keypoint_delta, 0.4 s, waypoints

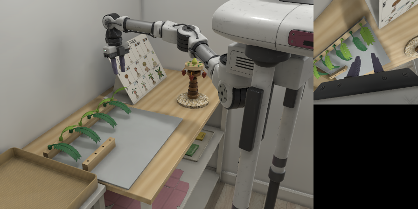R -178 546 1390, 9 99 -9, 72 0 69, 32. Base. Camera 774, 0 46 89, 100 1 0

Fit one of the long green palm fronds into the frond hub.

R391581422523497493503498509
